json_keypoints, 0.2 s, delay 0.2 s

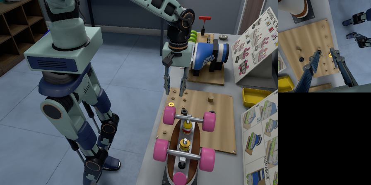R 454 -71 159, 0 0 -100, -100 9 0, 40. Base. Camera 462 -741 684, -17 76 -63, 98 18 -4
{"arm": {"points": [453.7, -71.2, 279.3, 483.7, -74.1, 159.4, 424.4, -68.9, 159.3]}, "base": [0.0, 0.0, 0.000]}

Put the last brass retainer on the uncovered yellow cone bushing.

{"arm": {"points": [444.7, -10.0, 212.5, 475.1, -12.4, 92.7, 415.7, -7.3, 92.4]}, "base": [0.0, 0.1, 0.000]}
